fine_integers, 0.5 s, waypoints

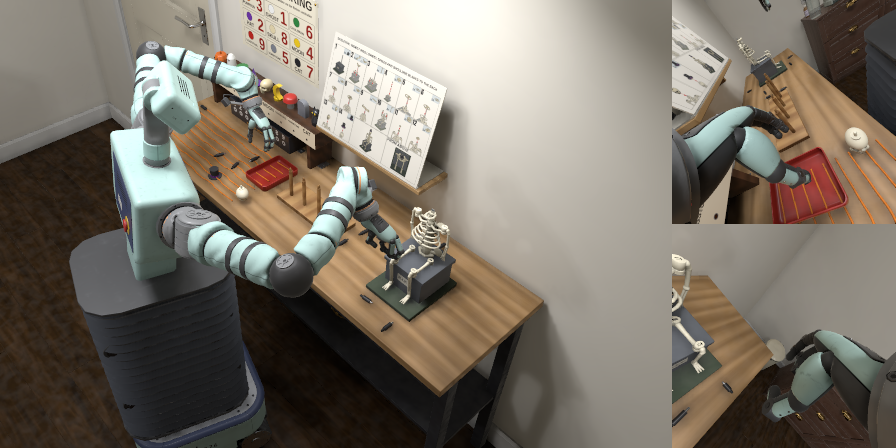R 489 -401 266, 0 0 -100, 42 -91 0, 28, tips 13 11 91, 13 66 92, 5 37 62. L 403 290 156, -20 -10 -97, -47 88 0, 59, tips 13 -4 105, 20 -75 105, 5 -75 105. Base. Camera -89 -1371 1409, 31 66 -68, 91 -41 1
48919,-40109,26578,-30646,-6783,-44,2763,1287,1122,9092,1327,6634,9180,544,3656,6223,40340,29042,15645,7025,-28320,780,5855,1312,-355,10471,1977,-7475,10550,539,-7466,10485,0,0,0

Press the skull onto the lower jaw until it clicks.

48946,-40164,26548,-30636,-6763,19,2813,1284,1129,9094,1323,6644,9180,546,3674,6185,35796,22876,9584,284,-27909,56,5957,1312,-394,10490,1976,-7547,10550,537,-7567,10536,1,6,-1
